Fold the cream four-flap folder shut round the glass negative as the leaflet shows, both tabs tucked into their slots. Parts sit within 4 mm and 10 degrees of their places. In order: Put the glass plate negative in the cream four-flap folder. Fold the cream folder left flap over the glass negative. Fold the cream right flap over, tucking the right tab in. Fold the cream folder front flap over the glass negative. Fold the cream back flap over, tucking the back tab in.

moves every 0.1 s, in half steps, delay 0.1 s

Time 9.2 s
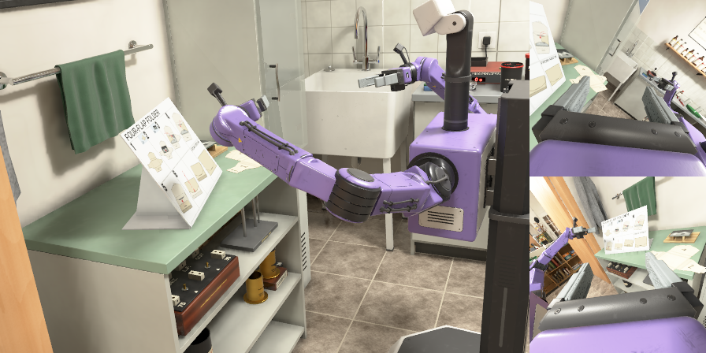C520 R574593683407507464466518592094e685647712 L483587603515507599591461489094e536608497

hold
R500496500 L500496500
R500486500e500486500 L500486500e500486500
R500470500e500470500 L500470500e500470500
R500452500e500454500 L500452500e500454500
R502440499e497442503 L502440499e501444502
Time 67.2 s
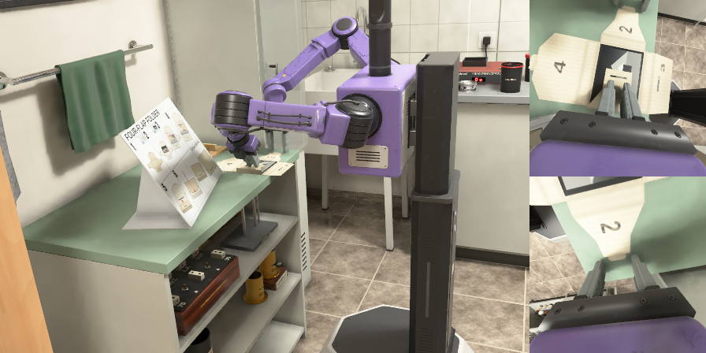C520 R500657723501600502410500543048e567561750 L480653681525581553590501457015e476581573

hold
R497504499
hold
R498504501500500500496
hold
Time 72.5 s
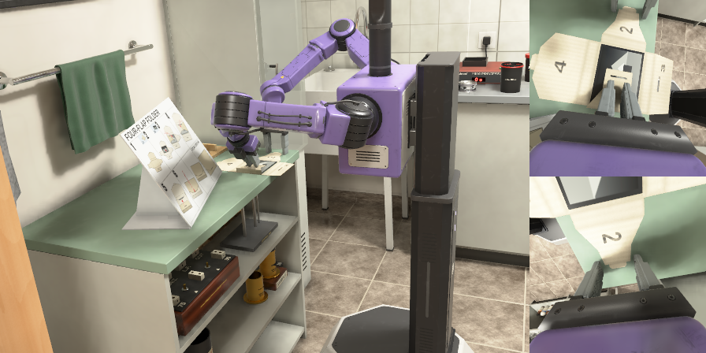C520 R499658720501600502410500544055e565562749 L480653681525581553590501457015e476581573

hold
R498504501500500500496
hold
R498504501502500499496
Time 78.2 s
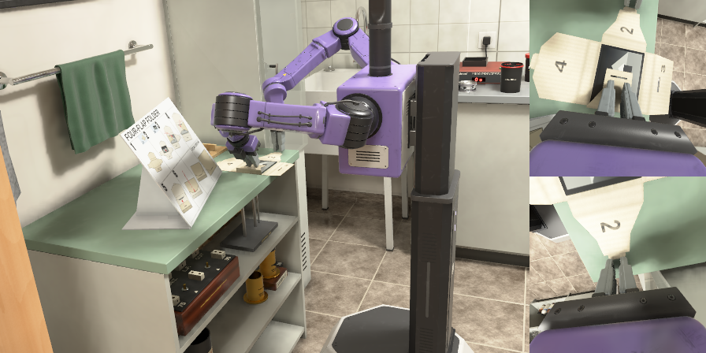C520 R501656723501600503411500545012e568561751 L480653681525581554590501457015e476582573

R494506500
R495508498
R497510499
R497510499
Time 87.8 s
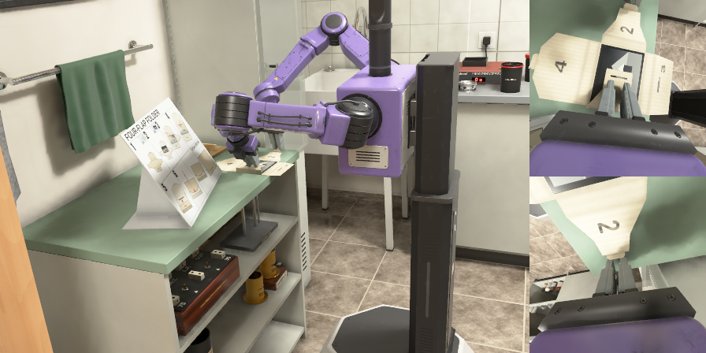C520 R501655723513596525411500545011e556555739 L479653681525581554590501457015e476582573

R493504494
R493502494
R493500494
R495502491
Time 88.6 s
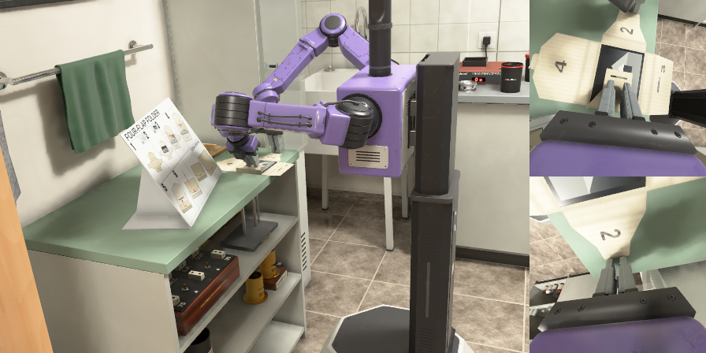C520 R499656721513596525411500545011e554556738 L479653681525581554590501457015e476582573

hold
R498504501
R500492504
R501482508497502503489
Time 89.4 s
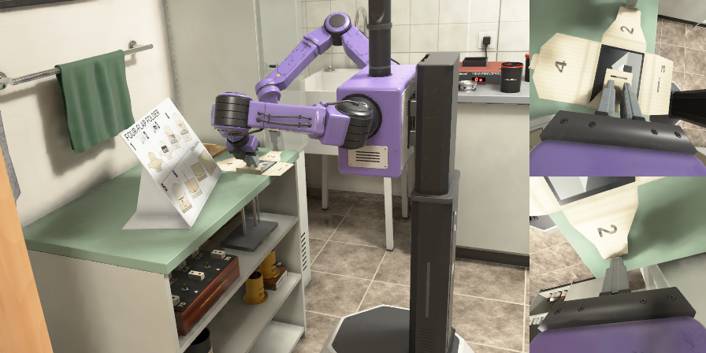C520 R500652723505599516418495557000e565556746 L479653681525581554590501457015e476582573

R497498508485586538500
R496500506486588537500
R497500508486590537500
R497500508486590537500
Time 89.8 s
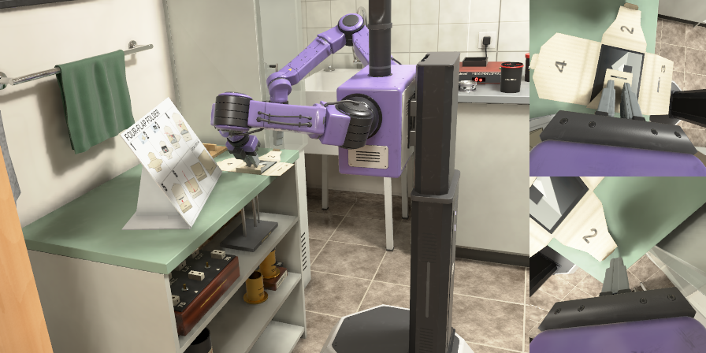C520 R500651724487599508458487590000e576559752 L479653681525581554590501457015e476582573

R497500510486590537500
R497498510486590537500
R498498511486590537500
R496498512488584537500
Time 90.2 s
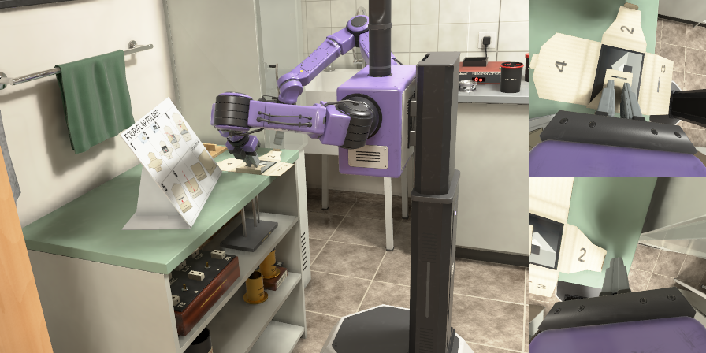C520 R500651726470595512513491599000e582561755 L479653681525581554590501457015e476582573

R497500510493560526500
hold
hold
hold
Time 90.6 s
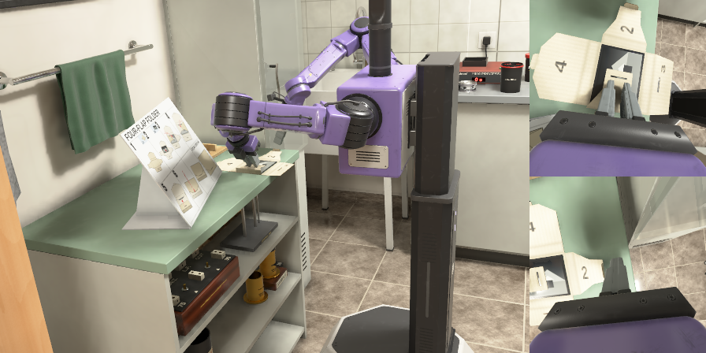C520 R500650727462590519544500590000e583562756 L479653681525581554590501457015e476582573

hold
R495514491
R489526483
R486530475
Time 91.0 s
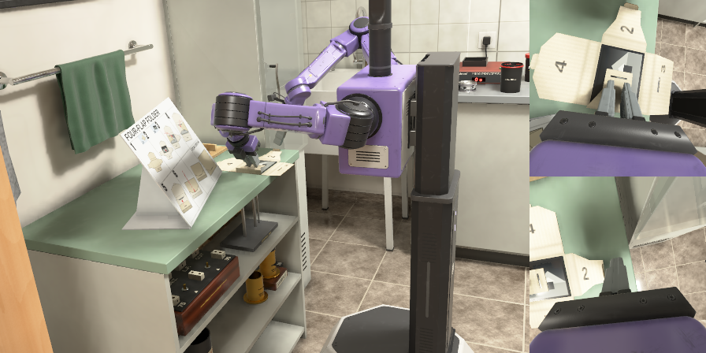C520 R499653725462590520545499589000e581562756 L479653681525581554590501457015e476582573

R486526475
R489516483
R492510490
R496502495
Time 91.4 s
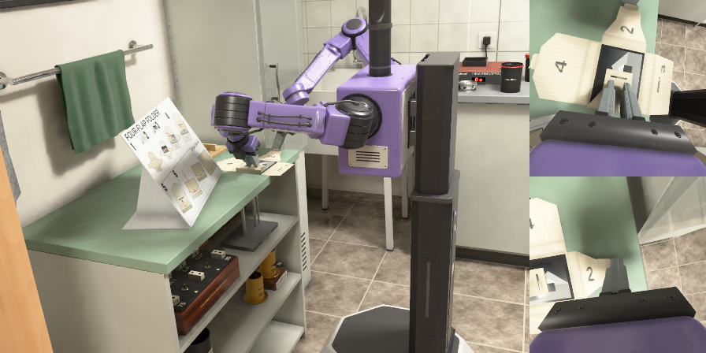C520 R497655722462590520545499589000e576562754 L479653681525581554590501457015e476582573

R497498497
R497492497
R496486495
R495478493498500501500
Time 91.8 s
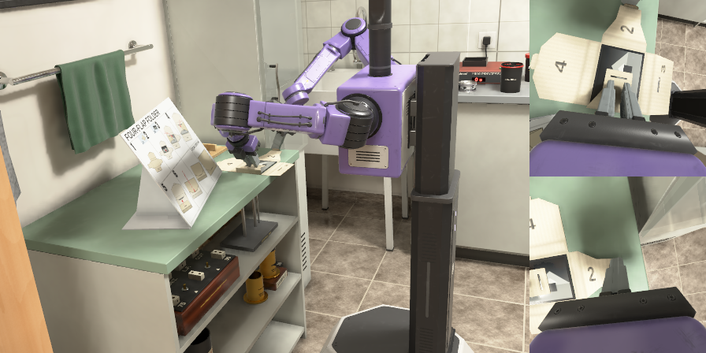C520 R497654722462590520545499589000e576562754 L479653681525581554590501457015e476582573

R494472490
R492470486
R492470484
R488472481
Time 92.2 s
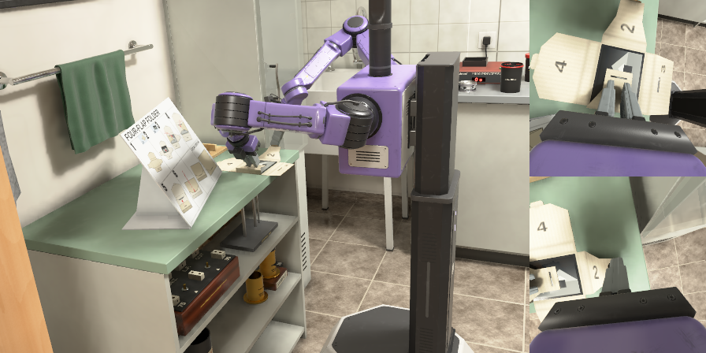C520 R496648720462590519545500589000e577560753 L479653681525581554590501457015e476582573

R487476477
R484478476e485480482
R483480472
R480484465
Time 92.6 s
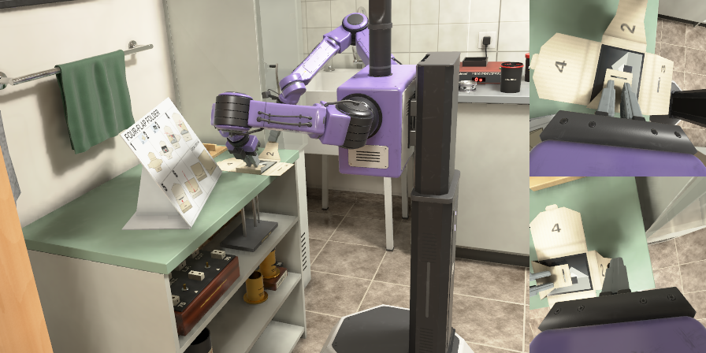C520 R494645716462590519545500589000e574557750 L479653681525581554590501457015e476582573

R478488459498500501500
R479496461491500504500
R480502465482500509500
R483506472475500512500
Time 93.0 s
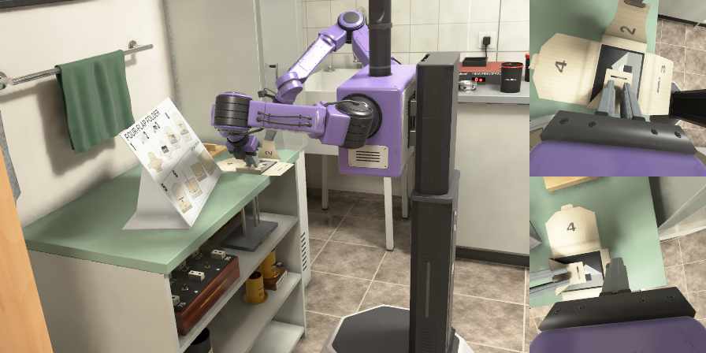C520 R491643709460590515545505589000e571556749 L479653681525580554590501457015e476582573

R486510480471500513500
R492518490476500511500
R497526497484500508500
R501532504494500502500
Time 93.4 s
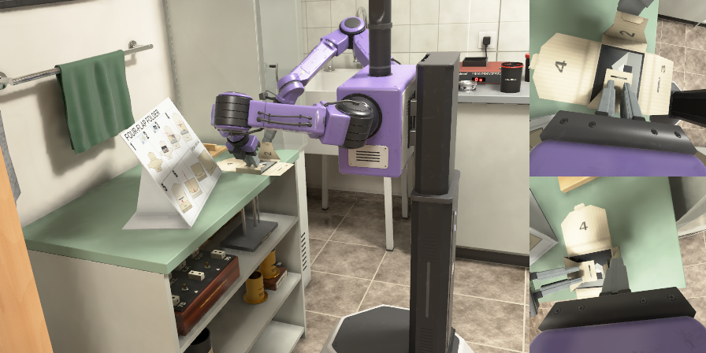C520 R489646707454589503544520587000e573562754 L479653681525581554590501457015e476582573

R502534506502500499500
R502526506
hold
R498504501
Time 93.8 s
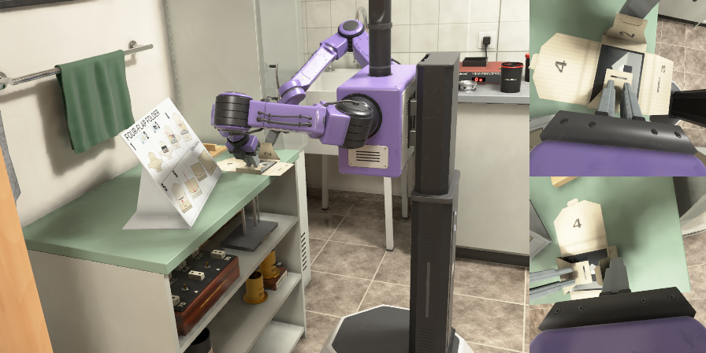C520 R490650707454589504544519588000e572564754 L479653681525581554590501457015e476582573

hold
hold
hold
R499504503502500499500
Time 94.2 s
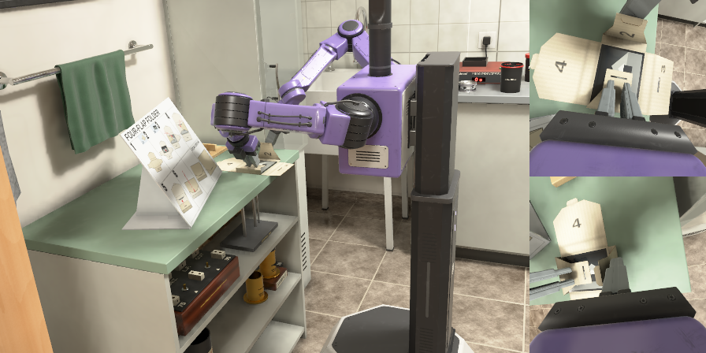C520 R490650707454589504544519588000e572564754 L479653681525581554590501457015e476582573

R500516506512500493500
R502528512523500487500
R502534510527500486500
R500530504525500488500
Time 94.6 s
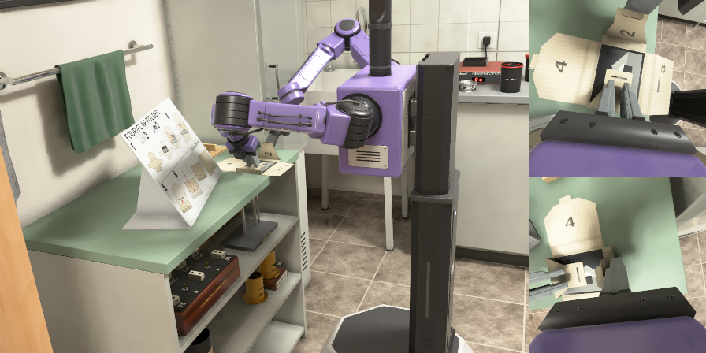C520 R490654709459590513545508589000e566561750 L479653681525581554590501457015e476582573

R497520499
R497510497
R497502497501500497500
hold
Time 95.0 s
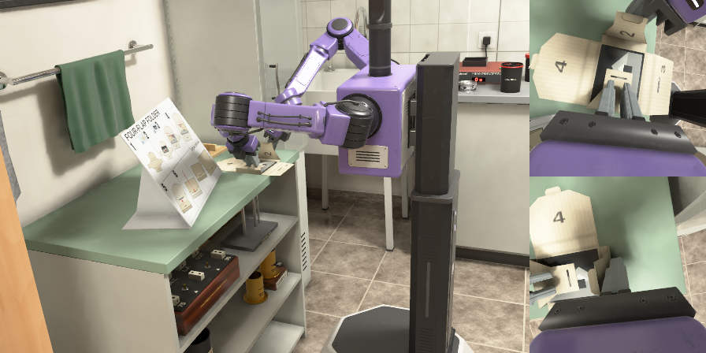C520 R490656708462591519545500589000e561560746 L479653681525581554590501457015e476582573

R497496497
R497492497
R497490497
R496488495
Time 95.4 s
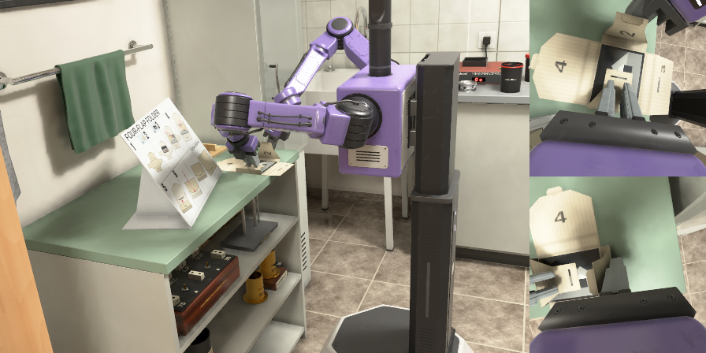C520 R490655708462591519545500589000e561559746 L479653681525581554590501457015e476582573

R495488493
R495488491
R492492490
R491496486
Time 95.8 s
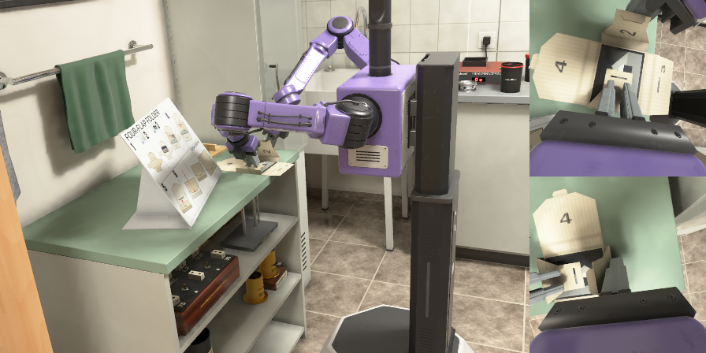C520 R489653706462591519545500589000e561559745 L479653681525581554590501457015e476582573

R490500485
R489502483
hold
hold
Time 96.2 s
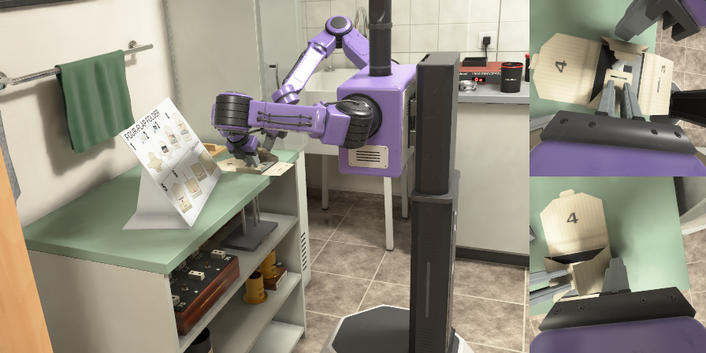C520 R488652704462591519545500589000e559558744 L479653681525581554590501457015e476582573

R505496513
R513486529
R514466531
R509454522
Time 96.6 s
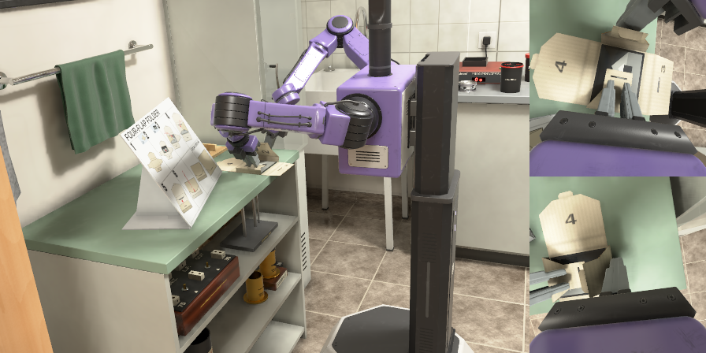C520 R490650707462591519545500589000e563558746 L479653681525581554590501457015e476582573

R502462510
hold
hold
R498500501
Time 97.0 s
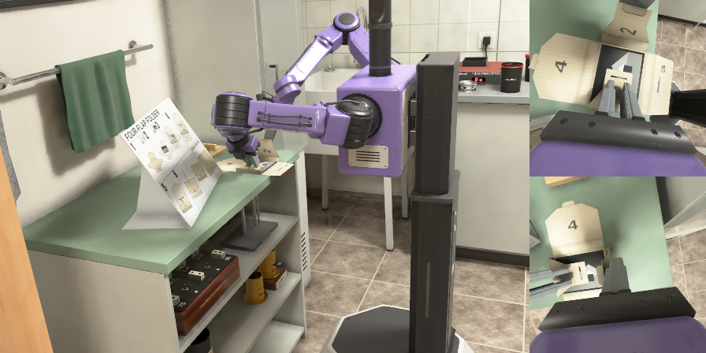C520 R490645708462591519545500589000e567556747 L479653681525581554590501457015e476582573

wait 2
R495500493 L500508500
R491500486
R488500481 L500506500
R488500479 L501506502
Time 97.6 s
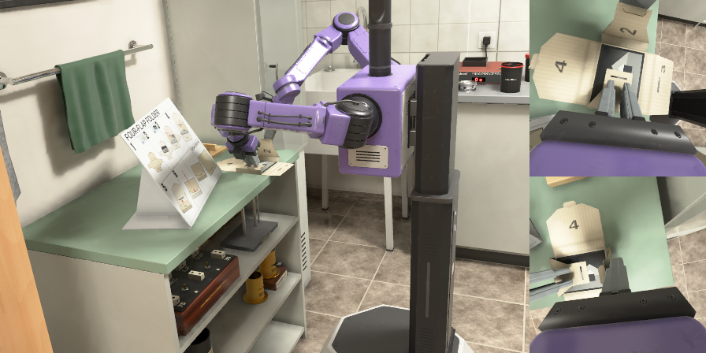C520 R489645707462591519545500589000e565556745 L479653681525581554590501457015e476581573

R488500479
R488502479
R490506480
R490508480
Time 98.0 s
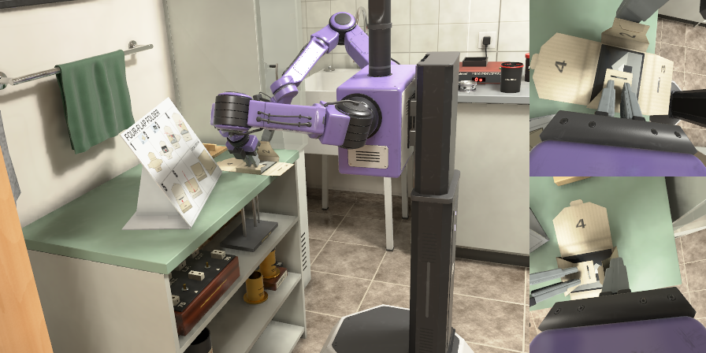C520 R487645703462591519545500589000e561556743 L479653681525581554590501457015e476581573

R491510482
R489512483
R490514485
R492516484
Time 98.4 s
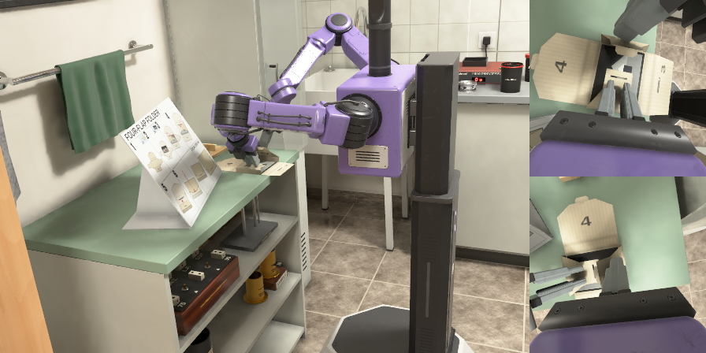C520 R486647700463591519545500589000e558556741 L479653681525581553590501457015e476581573

R492516486 L501502502
R494516490 L501498502
R495512493 L501494502
L501490502
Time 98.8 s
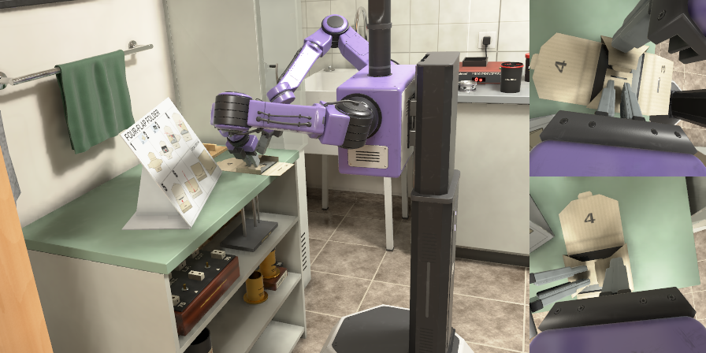C520 R485649698463591519545500589000e555557740 L479653681525581553590501457015e476581573

hold
hold
hold
hold
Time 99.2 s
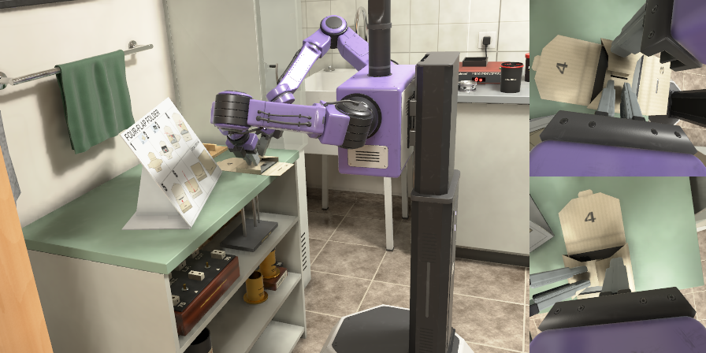C520 R484650697462591519545500589000e555557739 L480651682525581553590501457015e476581573

hold
hold
R502500499
hold
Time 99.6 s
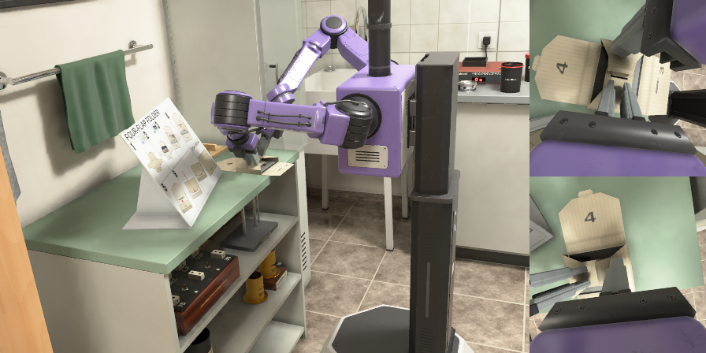C520 R484650697462591519545500589000e555557739 L480651682525581553590501457015e476581573

hold
hold
hold
hold
R499500498
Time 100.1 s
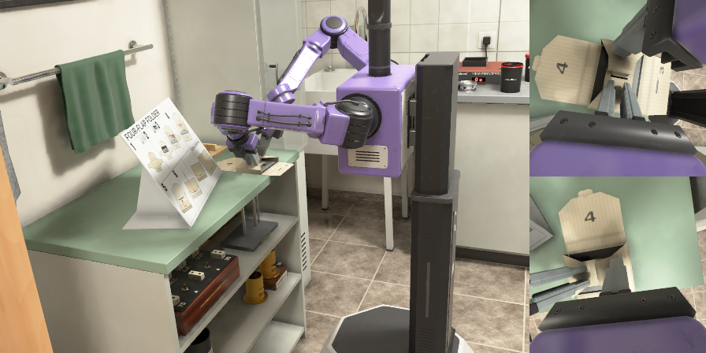C520 R485650697462591519545500589000e555557739 L480651682525581553590501457015e476581573

hold
R499502496
hold
hold
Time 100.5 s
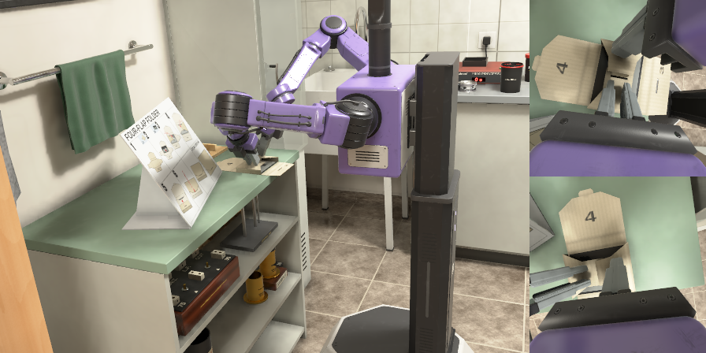C520 R484650697462591519545500589000e554557739 L480651682525581553590501457015e476581573

hold
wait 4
R499502498
hold
R499504498
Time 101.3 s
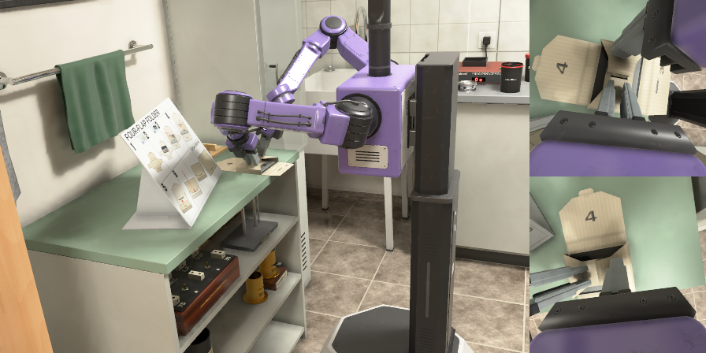C520 R484650697462591519545500589000e554557739 L480651682525581553590501457015e476581573

R499504498
R499506498
R499506498
hold
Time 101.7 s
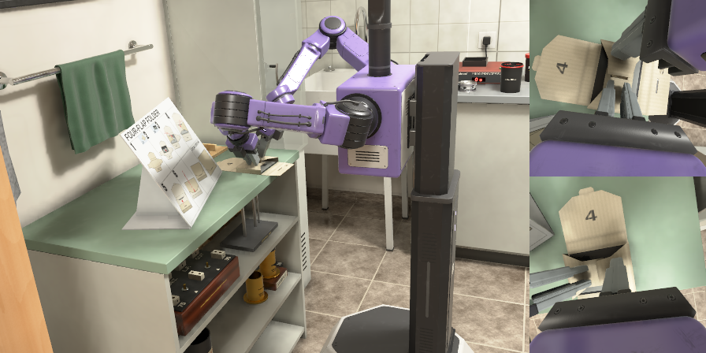C520 R484651696462591519545500589000e553558739 L480651682525581553590501457015e476581573

hold
R500502500
hold
hold
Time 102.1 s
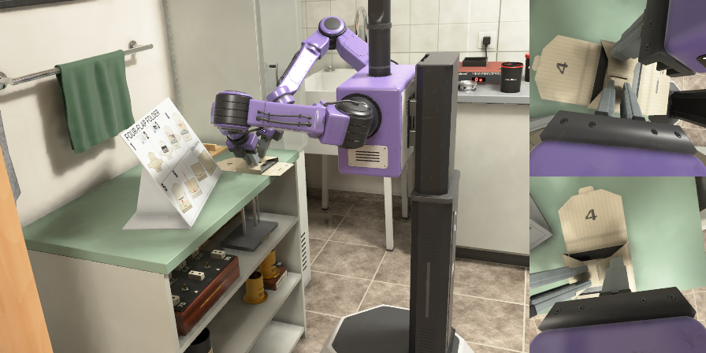C520 R484652696462591519545500589000e553558739 L480651682525581553590501457015e476581573

R500502500
hold
R500504500
hold
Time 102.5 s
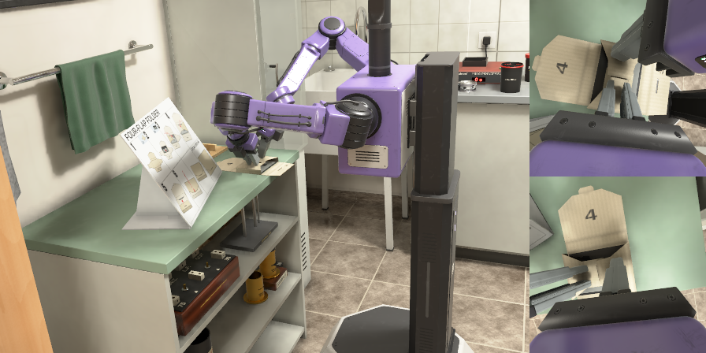C520 R484652696462591519545500589000e553558739 L480651682525581553590501457015e476581573

R500502500
hold
L500500500
R500498500500498500500
R499484496500490500500
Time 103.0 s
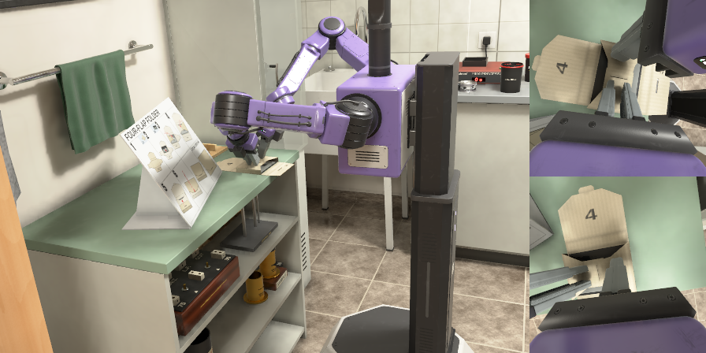C520 R484652696462591519544500590000e553558739 L480651681525581553590501457015e476581573

R495472491501476502500 L502496499
R492470484501450502500 L509478495500502500500
R490482480499426503540e534506532 L520460486500506500500
R490492474499410503540 L551460461502518499500
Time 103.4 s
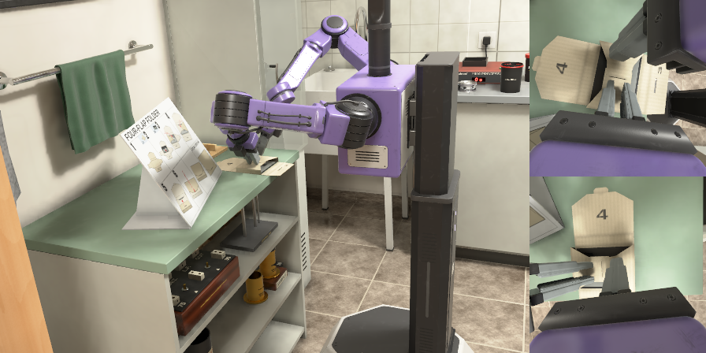C520 R483648694458590509521500598006e557558742 L481649681525581553590501456015e476579572

R490496474498404505540 L587474437501532497485
R491498471498402505535 L611488416503540497500
R491498471498402505500 L616498412502542495500
R491500471499400503500 L599518428503536497500
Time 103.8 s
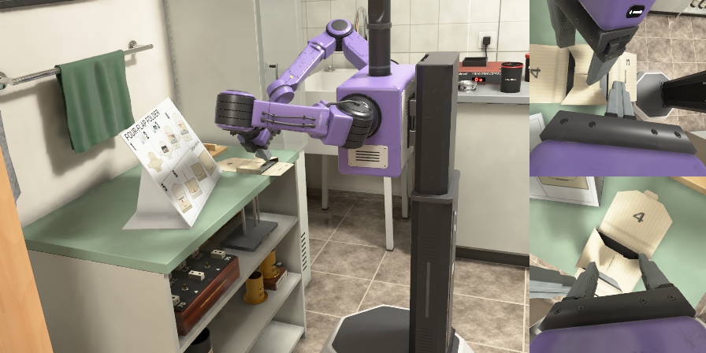C520 R481647689459590484465501593072e561563748 L497645668536580548579501439000e478579561

R494498472497400503500 L572538449501528497500
R494500474497400503500 L541536472
R498500477498406505500 L518522487
R500500483497434503500 L505506496499502498500
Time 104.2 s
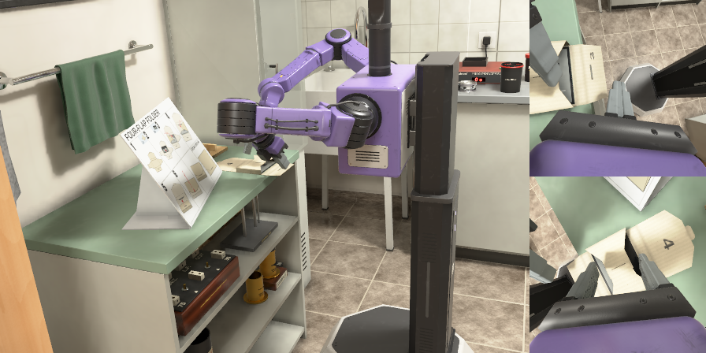C520 R480647685474589462419501558072e559572752 L506650662543579544571501430000e479582557

R500498489499464503500
hold
L500500500
hold
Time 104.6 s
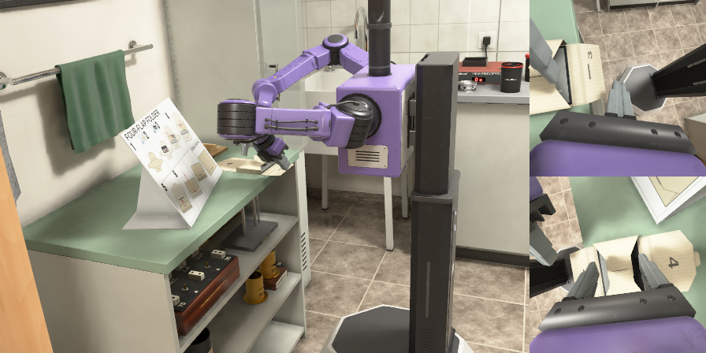C520 R480647683479588458411500545072e558574752 L506650661543579544571500430000e479582557

R500504500 L500502500
R500518500 L500512500502500506500
R500534500 L500522500504500511500e501492502
R500540500 L500528500508500516500
R502538499 L500530500508500516500
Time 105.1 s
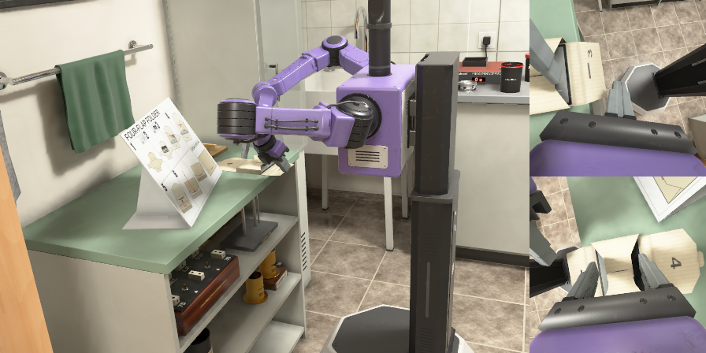C520 R480652683479588458411500545072e557576752 L506653661539580546571505430000e479581558

R502524499 L500530500508500514500
R502512499500500500496 L500530500506500510500
L496530501
R500500500500500500496 L494528502
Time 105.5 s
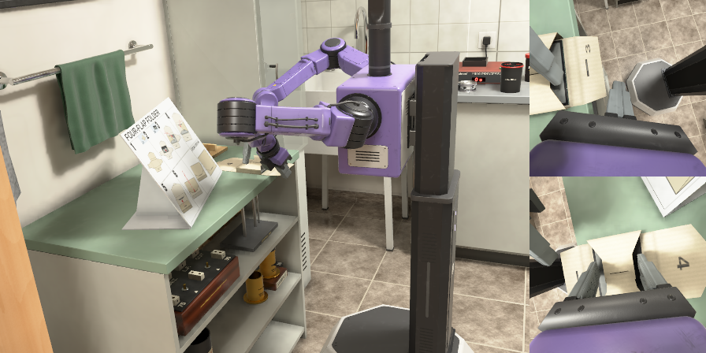C520 R480655683479588458411500545068e556577752 L506659662534580549570513430000e479582558

L494522502
R500500500500500500496
hold
R500500500500500500496
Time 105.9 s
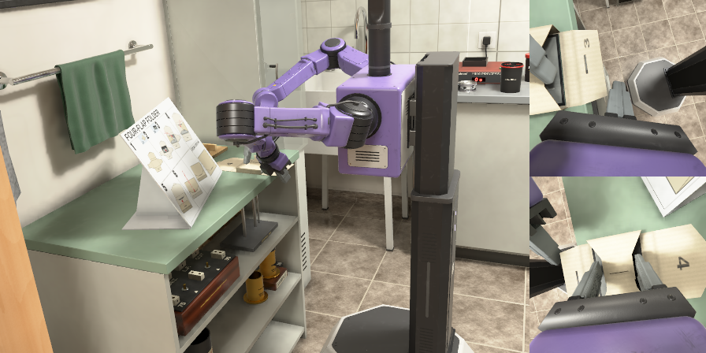C520 R480655683479588458411500545060e556577752 L505661662534580549570513430000e478583559

L493498503
R500500500500500500496 L484496508
L484494508
R500500500500500500496 L491494505
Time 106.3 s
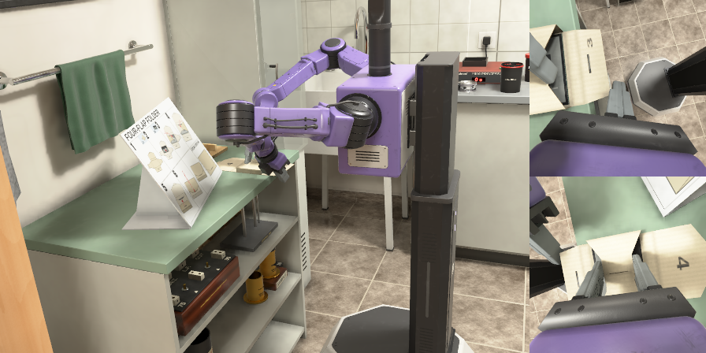C520 R480655683479588458411500545052e556577752 L504661663534581549570513430000e478583559

L495486504
L494478502
L491468505499498498500
L488462507496498495500
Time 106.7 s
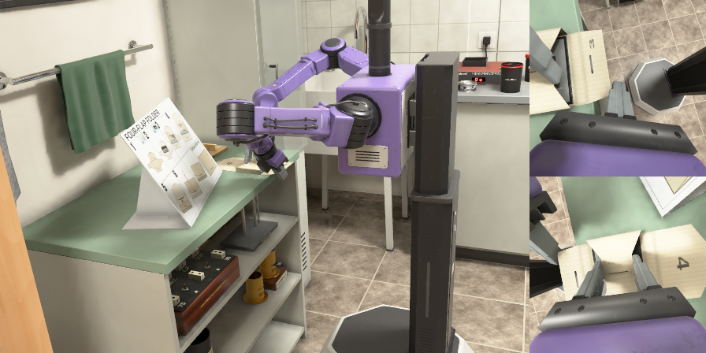C520 R480655683478588459411499545052e556577752 L503658663534580549570512430000e478583559

L480460510494500490500
L475460514492500486500
L468464517494500483500
L466470517494500485500
